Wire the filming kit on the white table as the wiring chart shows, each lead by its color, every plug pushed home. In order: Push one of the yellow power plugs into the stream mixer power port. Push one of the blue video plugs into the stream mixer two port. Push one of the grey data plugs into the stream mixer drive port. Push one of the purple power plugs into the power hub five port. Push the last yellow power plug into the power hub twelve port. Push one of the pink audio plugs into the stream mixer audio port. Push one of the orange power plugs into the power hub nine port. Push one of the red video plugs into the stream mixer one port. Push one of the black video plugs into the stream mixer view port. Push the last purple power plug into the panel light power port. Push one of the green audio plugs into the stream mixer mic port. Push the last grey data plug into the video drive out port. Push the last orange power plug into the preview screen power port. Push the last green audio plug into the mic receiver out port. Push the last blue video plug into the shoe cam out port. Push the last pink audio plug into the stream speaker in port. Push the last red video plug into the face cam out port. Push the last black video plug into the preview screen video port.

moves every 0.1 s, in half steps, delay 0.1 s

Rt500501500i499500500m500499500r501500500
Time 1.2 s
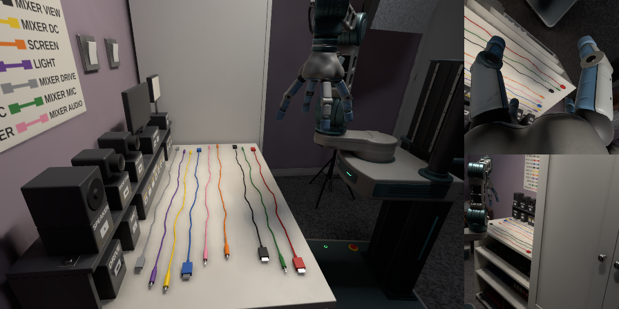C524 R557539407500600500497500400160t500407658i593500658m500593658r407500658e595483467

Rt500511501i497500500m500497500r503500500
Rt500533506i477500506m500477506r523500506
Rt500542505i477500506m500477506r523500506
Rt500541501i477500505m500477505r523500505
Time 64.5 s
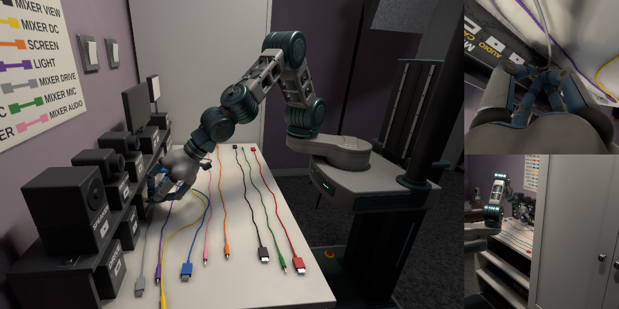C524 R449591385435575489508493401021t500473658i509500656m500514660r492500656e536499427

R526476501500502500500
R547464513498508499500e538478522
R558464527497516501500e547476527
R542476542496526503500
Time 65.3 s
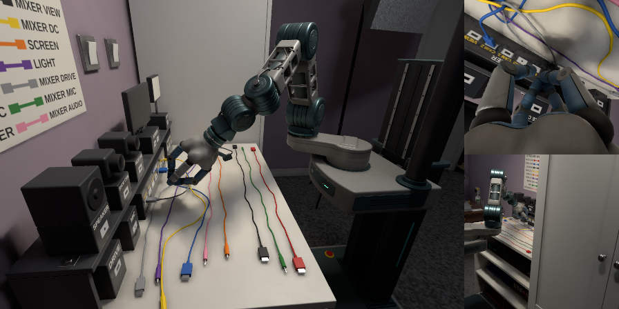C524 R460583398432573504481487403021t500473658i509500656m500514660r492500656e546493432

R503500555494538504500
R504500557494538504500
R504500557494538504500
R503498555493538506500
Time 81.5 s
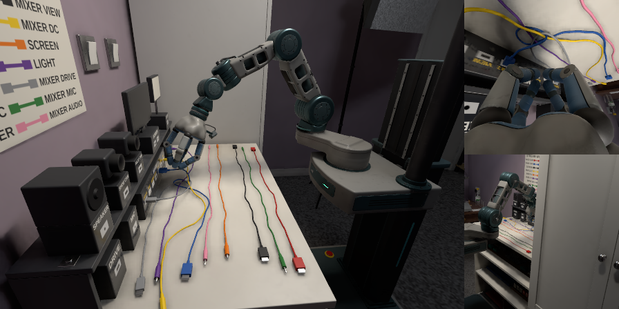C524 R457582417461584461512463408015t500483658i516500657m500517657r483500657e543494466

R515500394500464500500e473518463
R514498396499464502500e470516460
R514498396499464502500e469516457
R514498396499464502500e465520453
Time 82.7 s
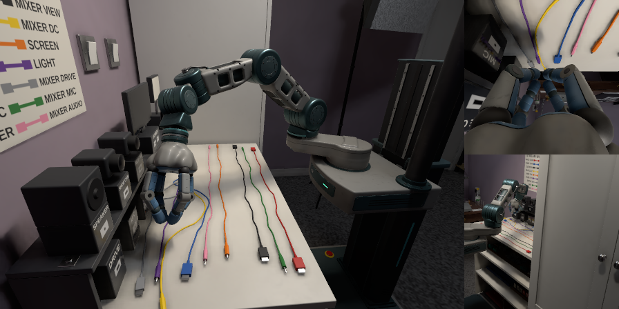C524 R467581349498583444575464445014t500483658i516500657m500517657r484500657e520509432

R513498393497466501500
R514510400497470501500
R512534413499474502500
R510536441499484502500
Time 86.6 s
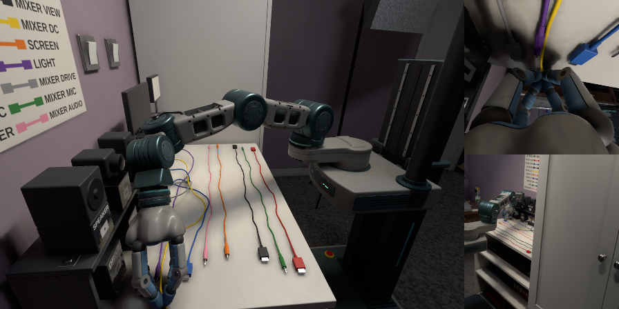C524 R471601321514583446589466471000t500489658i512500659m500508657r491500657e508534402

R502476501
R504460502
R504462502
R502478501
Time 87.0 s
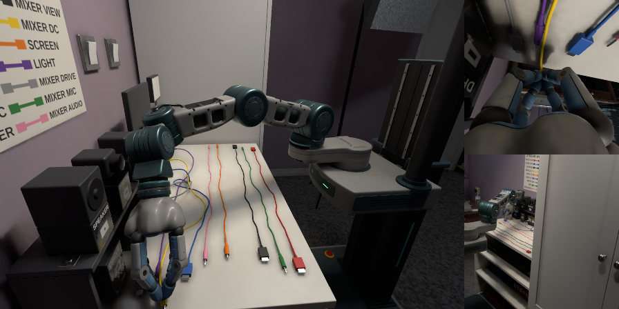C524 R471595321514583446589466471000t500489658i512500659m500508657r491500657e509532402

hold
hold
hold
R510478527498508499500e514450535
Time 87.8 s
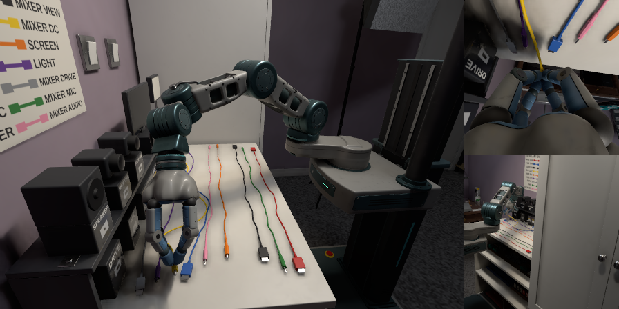C524 R475587334507582444584465459000t500489658i512500659m500508657r491500657e515517415

R516492607501530498500t500525483i464500473m500469476r533500475
R506494609501530498500t500528480i460500468m500465471r537500470
R495498608502532496500t500532477i456500462m500461465r541500464
R491500608502532496500t500531477i457500463m500461466r540500465
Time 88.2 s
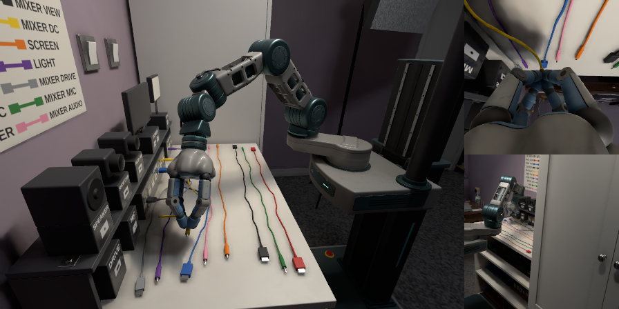C524 R477586357495582443573464441000t500489658i512500659m500508657r491500657e527503434

R492500607501532498500t500526482i463500471m500468474r534500473
R492500607501532498500t500528480i460500468m500465471r536500470
R492500607501532498500t500524484i466500475m500471478r531500477
R489500608501532498500t500520488i472500481m500476484r525500483
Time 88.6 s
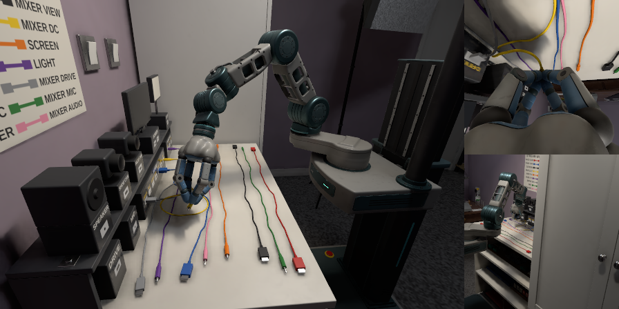C524 R475586380483582446556463426000t500489658i512500659m500508657r491500657e535496448

R492500607502532496500
R492500607502532496500
R490500606501532498500m500476483
R490500606501532498500
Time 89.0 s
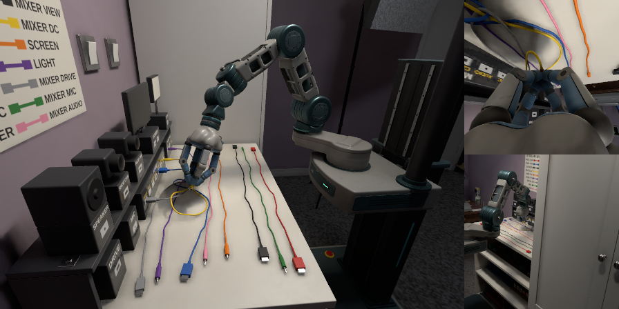C524 R473586403472583452536462415000t500489658i512500659m500508657r491500657e543492459

R492500607501532498500e535496547
R490500606501532498500e532496544
R492500607501532498500
R490500606501532498500
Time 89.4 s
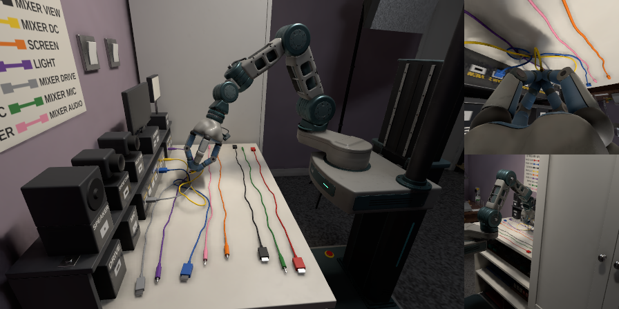C524 R470586426462583460514462409000t500489658i512500659m500508657r491500657e550491469

R490500606501534498500
R490498606501534498500
R490500606501532498500
R490500606501532498500
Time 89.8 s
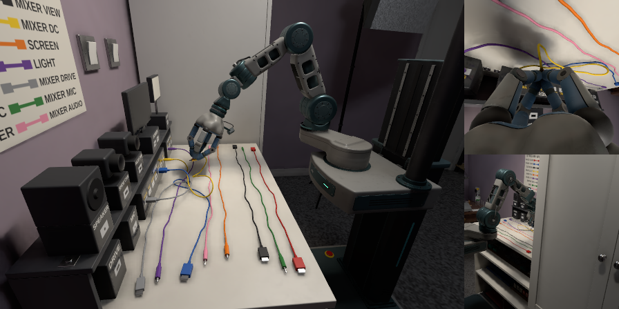C524 R468586449454584470491462408000t500489658i512500659m500508657r491500657e555489476

R489500608501532498500
R489500608501532498500
R488500605501532498500
R480500603501532498500
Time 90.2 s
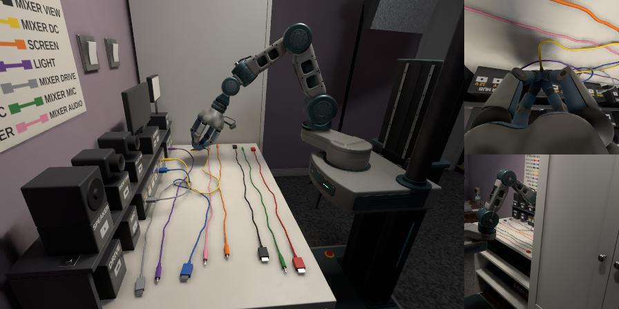C524 R466586472450585481469463412000t500489658i512500659m500508657r491500657e557489482

R468504600501532498500
R456508594500532500500
R445510589500530500500t500522486i469500478m500473481r528500480
R437512583501528498500
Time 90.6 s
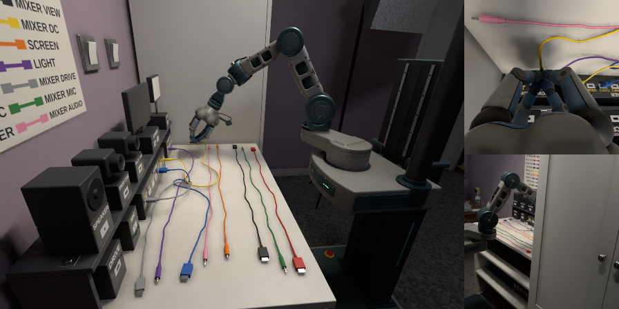C524 R458587493448585493450463422000t500489658i512500659m500508657r491500657e553492486

R432516570501524498500t500525483i464500473m500469476r533500475
R430516540502514501500t500528480i460500468m500465471r537500470
R435512511501506503500t500532477i456500462m500461465r541500464e452538504
R453506496t500534473i453500456m500458459r544500458
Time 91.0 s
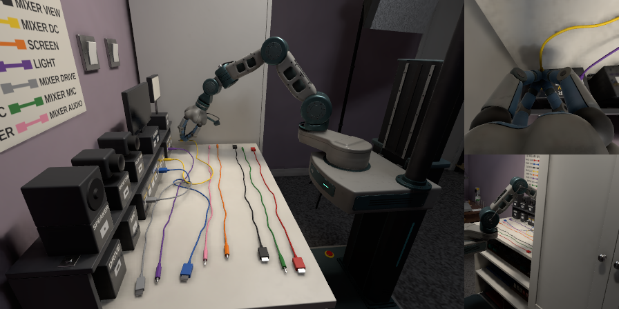C524 R444590506448586500439463430000t500489658i512500659m500508657r491500657e540499490

R474502494t500537470i450500451m500455454r547500453
R484500497t500535472i452500454m500457458r545500456
R488500497t500531477i457500463m500462467r540500465
R490500498t500526482i463500472m500469475r533500474
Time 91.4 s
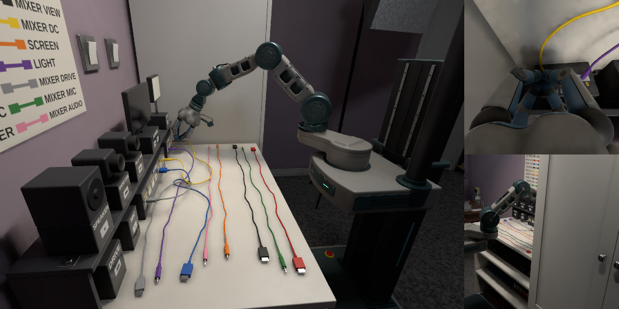C524 R438591505448585501439463430000t500489658i512500659m500507656r491500657e535503490

R490498498t500521487i470500480m500476483r526500482
R490498498t500520488i472500481m500477484r525500483
R487496499t500522486i469500478m500474481r528500480
Rt500525483i464500473m500469476r533500475
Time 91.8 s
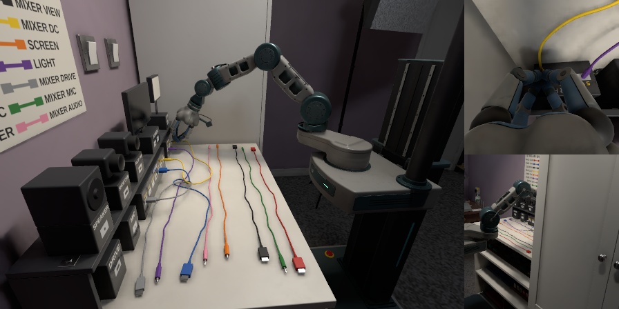C524 R437591505448586501439463430000t500489658i512500659m500508657r490500657e534504489

Rt500528480i460500468m500465471r537500470
Rt500531477i456500462m500461466r541500464
Rt500534473i453500456m500458460r544500458
Rt500537470i450500450m500455454r547500452
R490498498r547500453
R486496496m500456455
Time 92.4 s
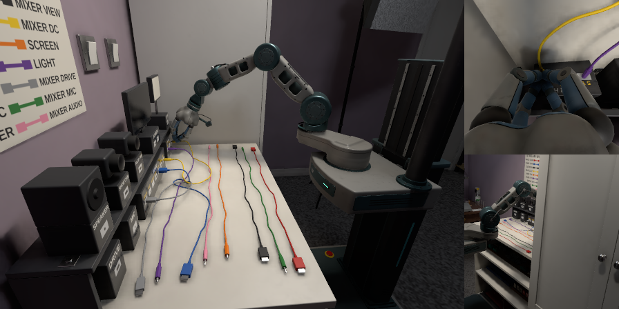C524 R437591505449586501438464430000t500489658i512500659m500507656r491500657e533504489

R485496495
R483496494
R480496495
R478496494
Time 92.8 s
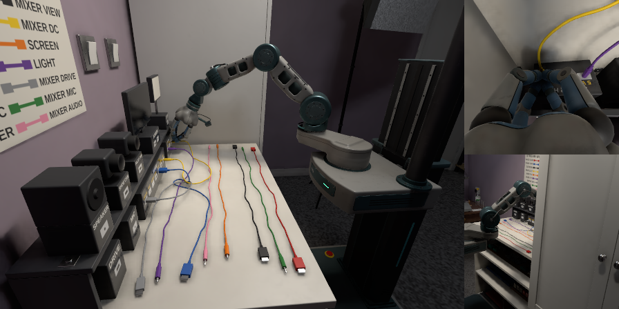C524 R436591505449586501438464430000t500489658i512500659m500507656r491500657e533505489

R477496493
hold
R488496497
R496498498
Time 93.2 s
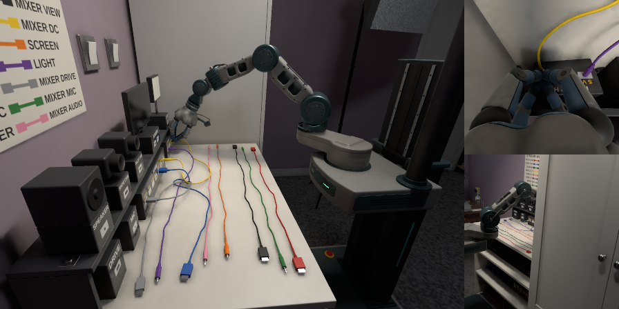C524 R435591505448586501439464430000t500489658i512500659m500507656r491500657e532505489

R500498500
R501498498
R501498498
hold
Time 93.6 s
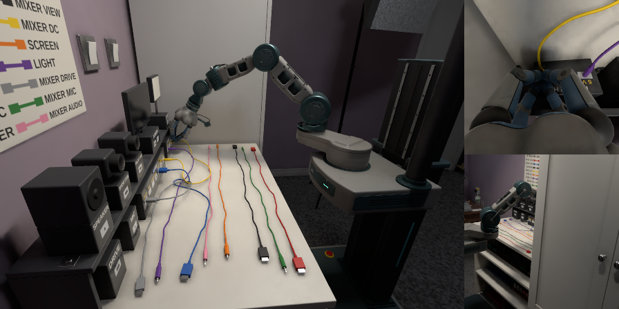C524 R435591505448585501439463430000t500489658i512500659m500507656r491500657e533504489

hold
Rt500503495i488500493
Rt500487498i506500500
Rt500487498i508500500
Rt500488500i505500501
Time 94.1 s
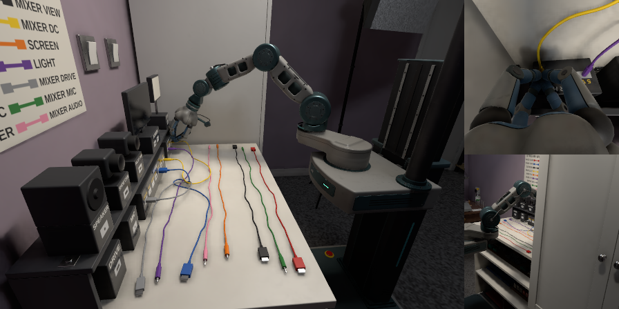C524 R435590504448585501439463430004t500483656i515500658m500507656r491500657e533504489

Rt500500502i499500500
Rt500506502
Rt500507501
Rt500505500i497500498
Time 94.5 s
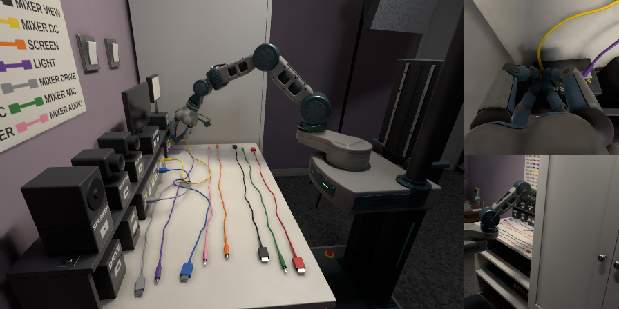C524 R435591504448585501439463430007t500481658i517500659m500506656r491500657e533504489

Ri496500497
Ri495500497
Ri498500499
Ri499500500
Ri501500500
R506494501m500493494r510500492
R517482501m500510502r492500501
R536470504500504500500i499500500
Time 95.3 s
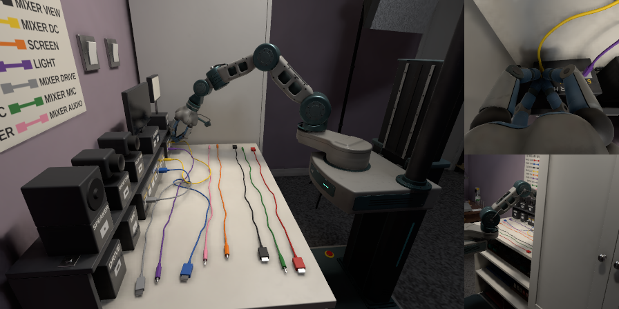C524 R436590505448585501439463430004t500484658i516500658m500507656r491500657e533504489

R559464506500512500500m500508501
R561472507500522500500r497500500
R546488506500530500500m500501500
R530502503500536500500r500500499
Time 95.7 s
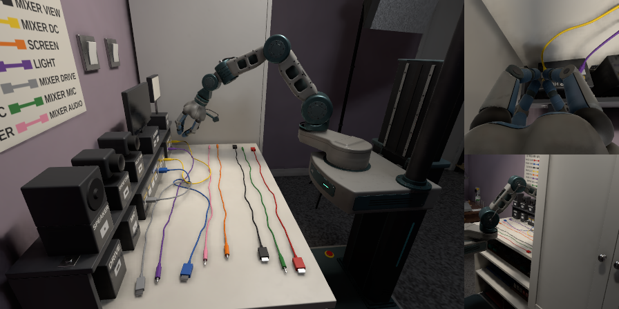C524 R446584506447585505433463435013t500484658i516500658m500516657r483500658e543496487

R523504502502538501500
R525502503503538499500r501500500
R524502505503538499500m500499500
R522502504502538501500
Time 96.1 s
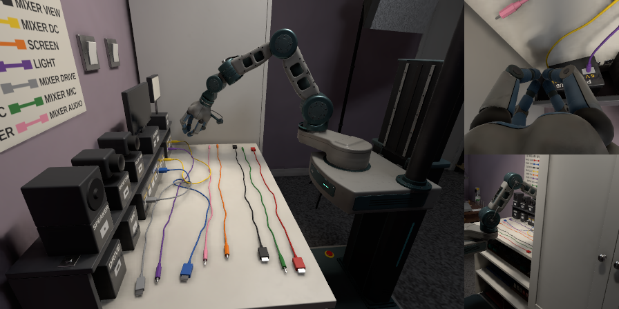C524 R452584507450584520419463455013t500484658i515500658m500516657r484500657e546493482

R523504502500538500500
R523504502500538500500
R522502504502536501500
R524502505502536501500
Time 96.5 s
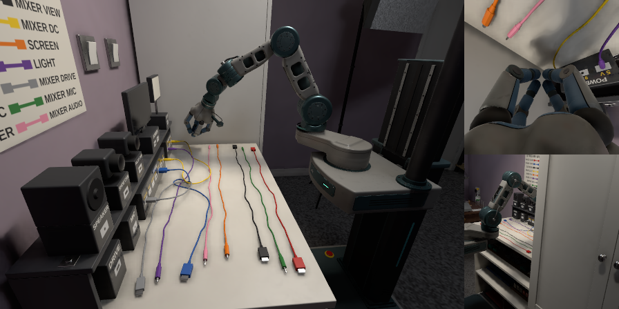C524 R457585508457584533410462479013t500484658i515500658m500516657r484500657e545492477

R523504502502538501500
R522504504501538498500
R522504504501538498500
R524502505502538501500
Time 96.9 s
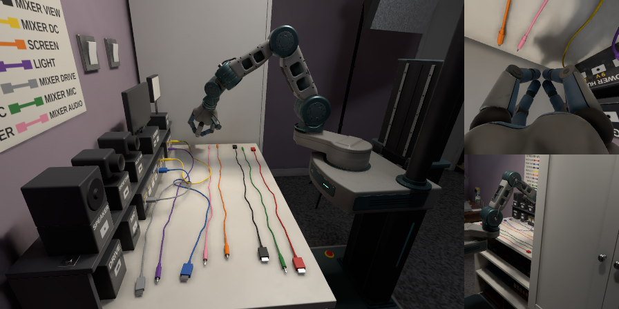C524 R463585510467584544408462504013t500484658i515500658m500516657r484500657e542492472

R522504504502538501500e482512487
R522504504502536501500
R523504507502536501500
R522502504500538500500
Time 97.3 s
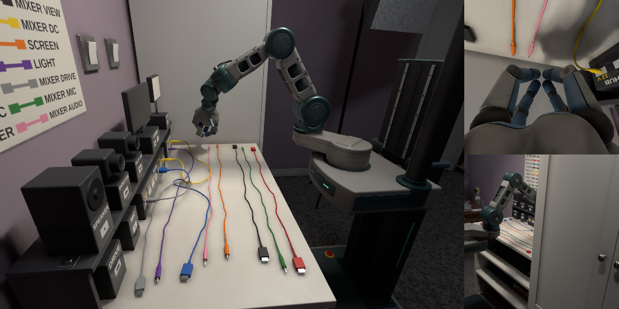C524 R468586511480583552413461529013t500484658i515500658m500516657r484500657e539494469

R522502504500538500500
R518502504502530501500
R510502502
hold
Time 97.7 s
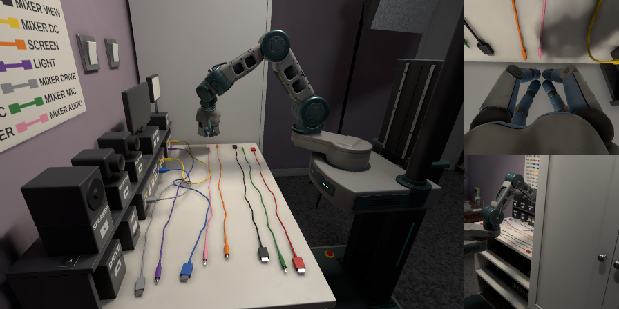C524 R473586512493583555423460550013t500484658i515500658m500516657r484500657e534495467

hold
hold
R499538502499502497500
R498572504499506497500
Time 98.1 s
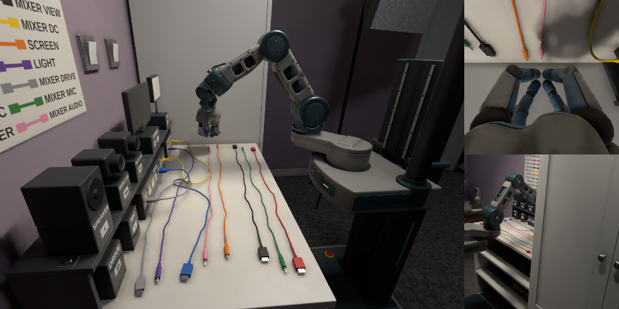C524 R473587512494583556424460551013t500484658i515500658m500516657r484500657e534496467

R498566504500504500500
R500536500
R503520499
R500520500
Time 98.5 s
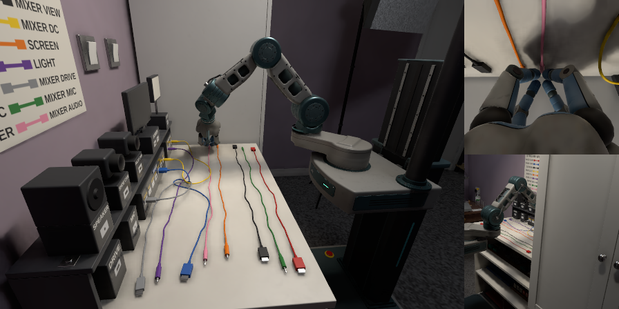C524 R473599513496583556425460553013t500484658i515500658m500516657r484500657e528501467

R500514500
hold
hold
hold
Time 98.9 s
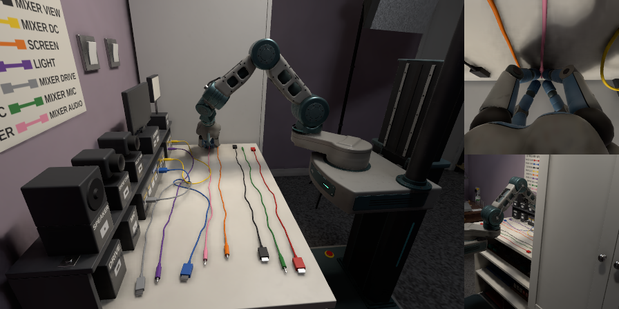C524 R473601513496583556425460553013t500484658i515500657m500516657r484500657e527502467

Rt500502500i499500500m500499500r501500500
Rt500506500i495500500m500495500r505500500
hold
Rt500506499i495500500m500495500r505500500
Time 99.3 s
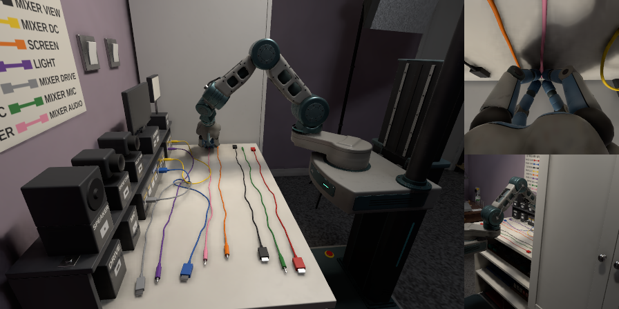C524 R473601513496583556425460553008t500487658i514500658m500513657r486500658e527501467

Rt500507499i493500499m500495500r505500500
Rm500494500r506500500
Rt500504498i495500497m500497498r503500498
Rt500518489i474500483m500475484r525500484
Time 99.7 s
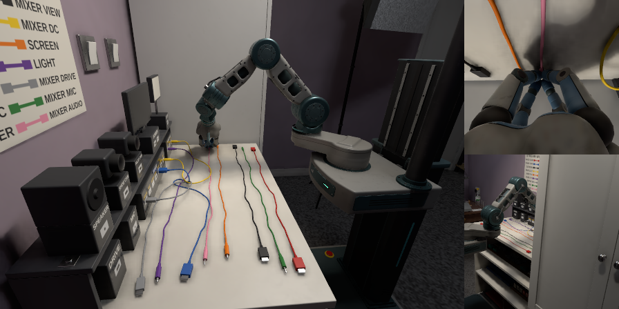C524 R473601512495583556425460553003t500489660i512500660m500511659r488500659e527501467

Rt500530477i457500464m500459464r542500464
Rt500537469i449500450m500452451r549500451
Rm500454453
hold
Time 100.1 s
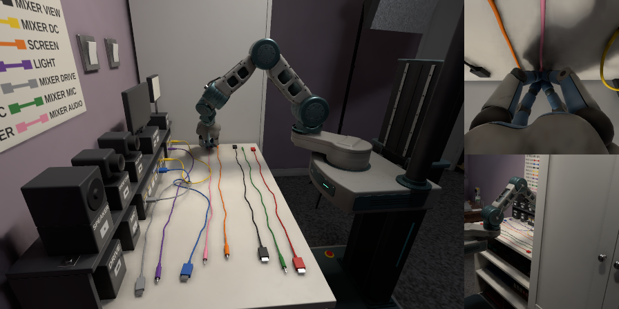C524 R473601513496583556425460553000t500490658i512500659m500507656r491500657e527501467

Rt500534474i452500456m500458460r544500459
Rt500529479i458500465m500463469r538500468
Rt500525484i464500474m500470477r532500476
Rt500520487i470500479m500475482r527500481
Rt500521486i468500478m500474481r528500480
Rt500525483i464500473m500469476r533500475
Rt500528480i459500467m500464470r537500469
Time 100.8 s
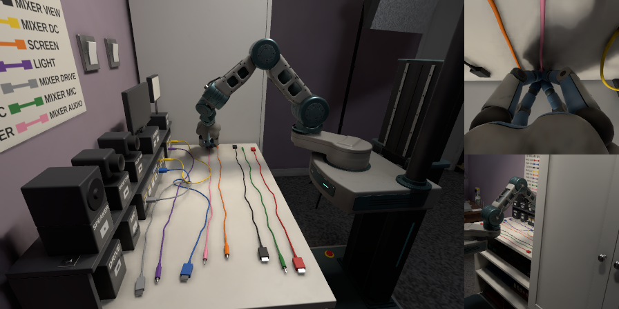C524 R473601513496583556425460553000t500490658i512500659m500508657r491500657e527501467

R500496500t500523485i466500476m500471479r531500478
R500488500t500520488i471500481m500476484r526500483
R500474500
R500460500m500476483r526500482
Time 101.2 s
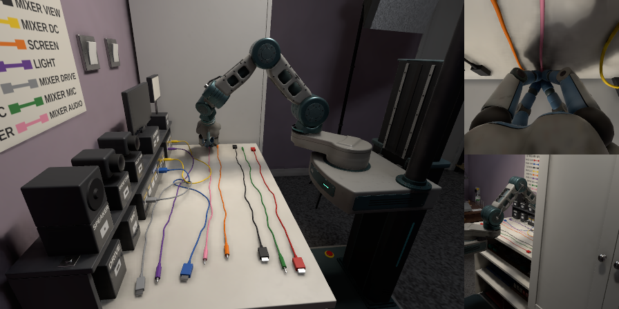C524 R473599513496583556425461553000t500490658i512500659m500508657r490500658e527501467

R498462499
hold
hold
R499496497
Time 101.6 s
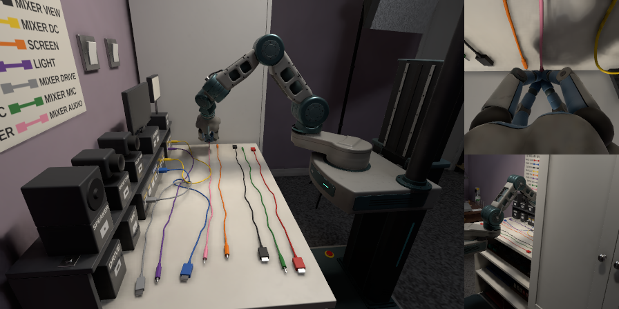C524 R473594512496583556425461553000t500490658i512500659m500508657r490500658e530498467

R499472479500492500500
R498450457500480500500
R498460433501470498500
R500482420499466497500t500522486i468500478m500473481r529500480
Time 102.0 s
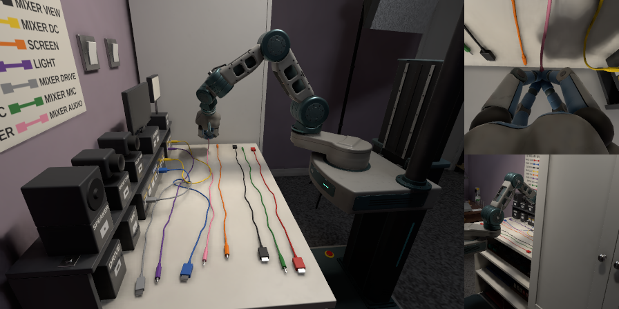C524 R473587506490583555420460545000t500490658i512500659m500508657r490500658e534495465

R500498416499464497500t500521487i469500479m500474481r528500480
R500500416498464499500t500523485i466500476m500471478r531500477
R500500416498462499500t500520488i471500481m500476483r526500482
R500500416499462497500t500522486i468500478m500473481r529500480
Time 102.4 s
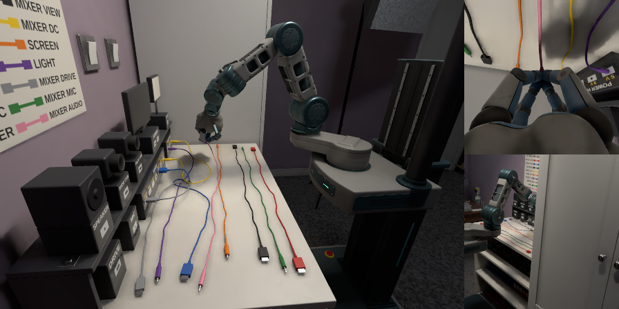C524 R472586488477583550411461523000t500490658i512500659m500508657r490500658e541490459

R502498417499464497500t500521487i469500479m500474482r528500481
R501498414498464499500t500520488i471500481m500476483r526500482
R500500416498462499500e523496493
R499500418497462496500
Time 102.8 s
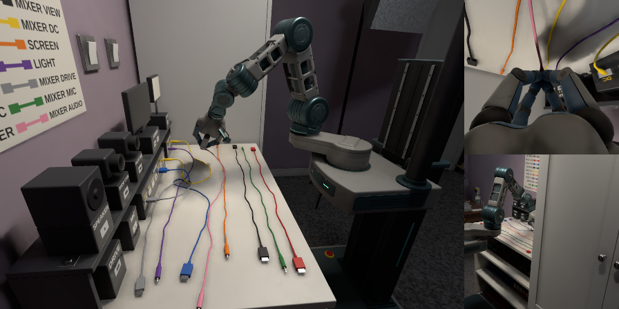C524 R472586470465584542407462497000t500490658i512500659m500508657r490500658e547488456

R499500418497464496500t500523485i466500475m500471478r531500477
R498500415498462499500t500527482i461500470m500466473r536500472
R500500416498462499500t500522486i468500477m500473480r529500479
R501498419498462499500t500520488i471500481m500476483r526500482
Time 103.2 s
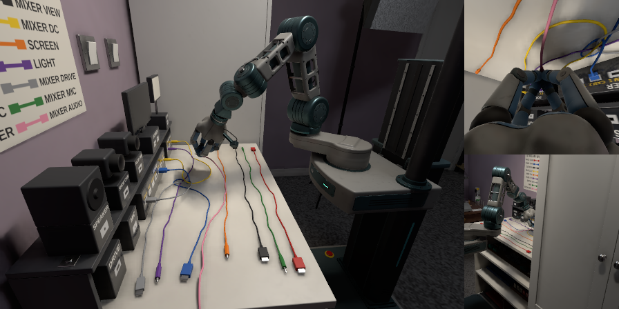C524 R472586452456585530411464472000t500490658i512500659m500508657r491500658e551487454

R499500418498464499500
R500500416498462499500
R499498418498462499500
R497500417498462499500
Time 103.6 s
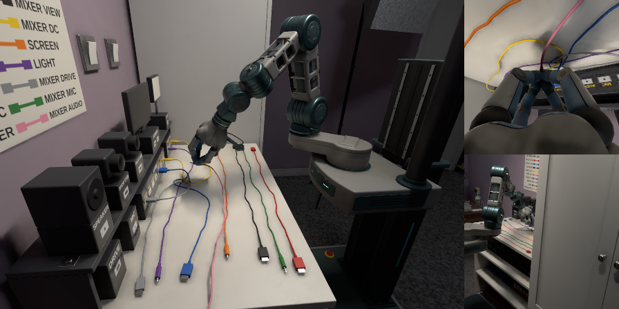C524 R471586434450585516422464449000t500490658i512500659m500508657r490500658e552486451

R486502416498464499500
R471506420499466497500
R444514436499472497500t500522486i468500478m500473481r529500480
R420520454498482499500t500525484i464500473m500469476r533500475
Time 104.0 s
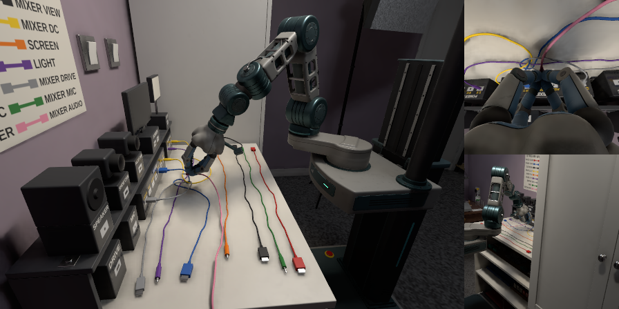C524 R467587416449586503437465431000t500490658i512500659m500508657r490500658e549488446

R417520474497492501500t500528480i459500467m500464470r538500469
R430516489t500531477i456500462m500461465r541500464
R453508496499498502500t500534474i452500456m500458460r544500458
R471502500t500537470i449500450m500455454r547500452
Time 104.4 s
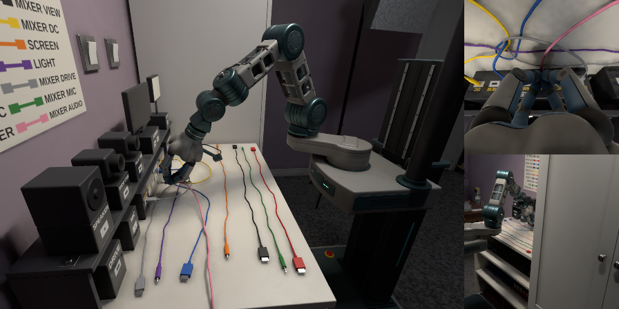C524 R451591411449586499441464427000t500490658i512500659m500507656r491500657e537493440

R484498501t500535472i451500453m500457458r545500456
R489498499t500531478i456500463m500462467r540500465
R489500499t500526482i462500471m500468475r534500473
R491500500t500521487i469500479m500475482r527500481
